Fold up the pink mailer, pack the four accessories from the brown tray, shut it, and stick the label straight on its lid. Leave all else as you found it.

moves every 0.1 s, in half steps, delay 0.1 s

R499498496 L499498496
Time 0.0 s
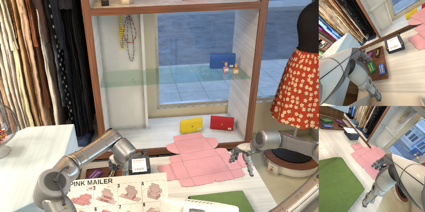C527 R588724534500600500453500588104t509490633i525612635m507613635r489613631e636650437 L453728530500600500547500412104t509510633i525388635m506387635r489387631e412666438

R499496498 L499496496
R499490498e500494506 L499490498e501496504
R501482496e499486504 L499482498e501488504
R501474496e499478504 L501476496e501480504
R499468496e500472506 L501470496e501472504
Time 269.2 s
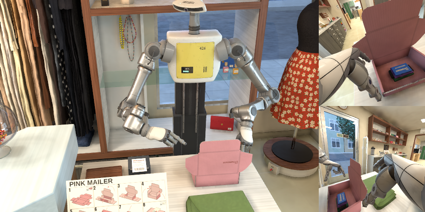C527 R517711567569571514559457431074t509490633i516612634m506547580r489543571e449712658 L599747594466594499487496599073t509510633i516388634m507453580r489456571e667708690

Le407554538
Le402550533
Le397544527
L501500502e391538522
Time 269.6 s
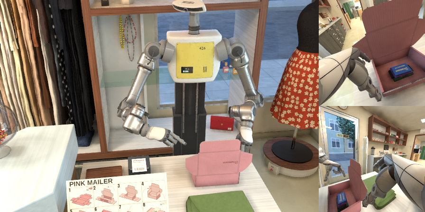C527 R516711567569571514558457431074t509490633i516612634m506547580r489543571e449712658 L599747594466594499488497599073t509510633i516388634m507453580r489456571e648720699

Le387530515
Le384524508
Le403516501
R501498502
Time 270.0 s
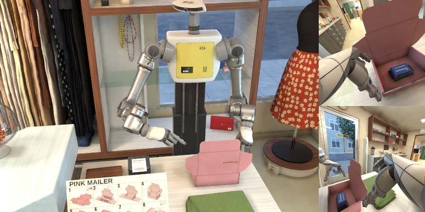C527 R516711567569571514558457431074t509490633i516612634m506547580r489543571e449712658 L599747594465594499488497599073t509510633i516388634m507453580r489456571e624727703

hold
hold
hold
hold
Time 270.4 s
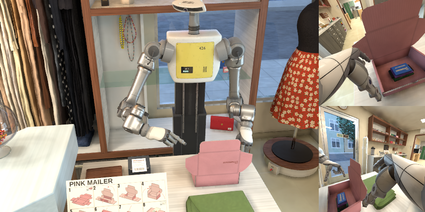C527 R516711567569571514558457431074t509490633i516612634m506547580r489543571e449712658 L599747594466594499487497599073t509510633i516388634m507453580r489456571e618727703

hold
hold
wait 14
Rt501505501i500498501 Lt500496501i500507502
Rt501508501i500495501 Lt501493501i500510502
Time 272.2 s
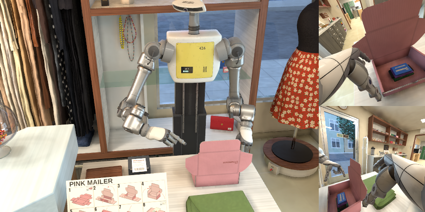C527 R516711567569571514558457431074t509490633i516612634m506547580r489543571e449712658 L599747594466594499487497599073t509510633i516388634m507453580r489456571e618727703

Rt502510501i500492501 Lt501490501i500512501
Rt502510500i500491500 Lt502490500i500511500
Rt502510500i500490500 Lt502491500i500510500
Rt502510500i500490500 Lt501491500i500510500
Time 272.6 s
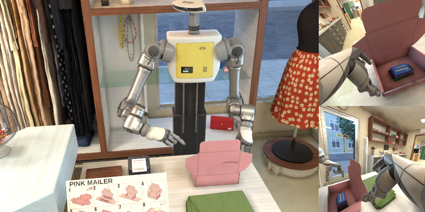C527 R516711567569571514558457431058t511501634i516603636m506547580r489543571e449712658 L599747594466594499487497599055t510499634i516402636m507453580r489456571e618727703

Rt501505500i500490500 Lt502491500i500504500
Rt501504500i500495500 Lt501497500i500503500
Rt501503500i500495500 Lt500498500
Rt501503500 Lt500498500
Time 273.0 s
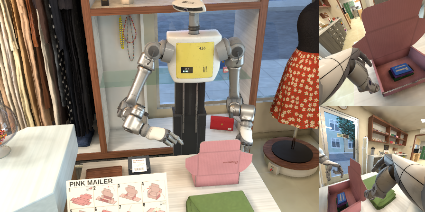C527 R516711567569571514558457431042t512511634i516591635m506547580r489543571e449712658 L599747594466594499487497599041t512490634i516411636m507453580r489456571e618727703

Rt500507500i500491500m500500499r500500499
Rt500499500i500499500m500499500r501500500
Rt499500500i500499500 Lt500498500
Ri500503500m500500501 Li500504500
Lt500489499i501514499m500500497r500500498
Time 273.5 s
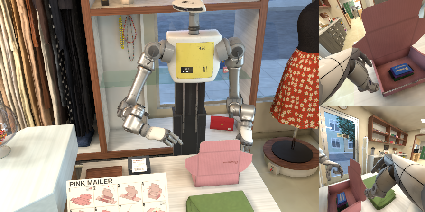C527 R516711567569571514558457431037t512513634i516586635m506547580r490543571e449712658 L599747594466594499487497599039t512487634i516411636m507453580r489456571e618727703

Lt500501500i500500499m500499500r500500501
Ri500501500 L501500502t500502500i500495500m500500501r500500501
L499504498m500500502
L497506492e514500491
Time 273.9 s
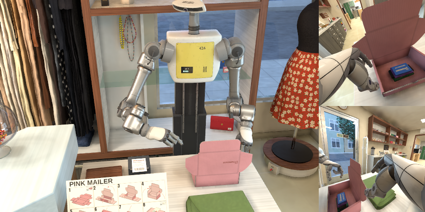C527 R516711567569571514558457431038t512513634i516588635m506547581r490543571e449712658 L599747594466594499487497599037t513486634i516413635m507453580r489456571e618727703

L496508489e523498487
L496508489e521498488
L498508490e521498488
L498510490e524498489
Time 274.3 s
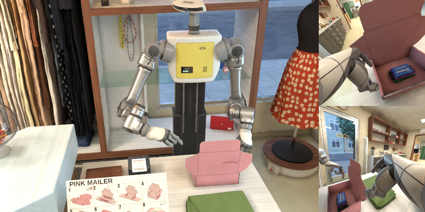C527 R516711567569571514558457431038t512513634i516588635m506547581r490543571e449712658 L598750591466594499487497599038t512486634i516412636m507453580r489456571e622727701

L497516491e526496490
L497522492e519498493
L498524494e512498498
L500526500e513498502
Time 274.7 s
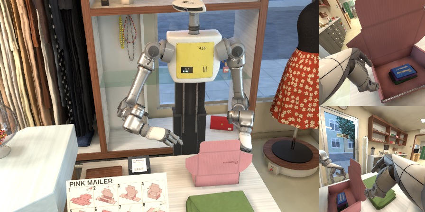C527 R516711567569571514558457431038t512513634i516588635m506547581r490543571e449712658 L597754589466594499487497599038t512486634i516412636m507453580r489456572e627726699

L501520502e510498503
L501514502e503500503
L501518504e499500503
L499524504i499499500e497502503
